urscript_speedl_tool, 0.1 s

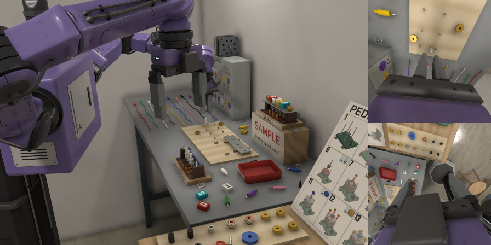R -21 232 723, 1 100 0, -77 0 -64, 94. L 59 469 1398, 0 100 0, -96 0 -29, 17. Base. Camera 545, -2 35 94, 100 6 0

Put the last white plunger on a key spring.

speedl(in_tool([0.000, 0.000, 0.000, 0.00, 0.00, 0.00]), a=5) # right
rq_move(0) # right
speedl(in_tool([0.000, 0.000, 0.090, 0.00, 0.00, 0.00]), a=5) # left
rq_move(200) # left
set_base([0.000, 0.000, 0.00])
